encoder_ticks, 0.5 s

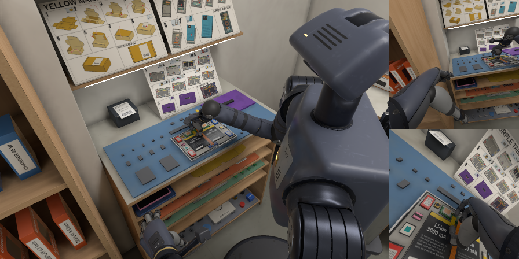R joints -1 28 2 121 1 -95 49, 447 -383 26, 0 0 -100, 72 -69 0, 15, tips 17 25 107, 17 68 108, 7 43 74, -10 41 64, -21 38 58. L joints -4 33 5 134 71 -71 5, 391 145 145, -4 -56 -83, -84 46 -27, 96, tips 15 12 123, 21 -106 124, 4 -106 125, -13 -107 122, -28 -104 102. Torso joints 686. Camera 219 468 817, 20 -73 -66, -97 -23 -4
2035,2364,2074,3427,2061,972,2605,15,17,25,107,17,68,108,7,43,74,-10,41,64,-21,38,58,2000,2419,2100,3573,2857,1237,2110,96,15,12,123,21,-106,124,4,-106,125,-13,-107,122,-28,-104,102,686

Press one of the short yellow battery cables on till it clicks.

2034,2365,2077,3435,2063,964,2603,14,17,28,107,17,66,108,7,44,73,-10,40,65,-21,39,59,2000,2419,2100,3573,2857,1236,2110,96,15,12,123,21,-106,124,4,-106,125,-13,-107,122,-28,-104,102,686
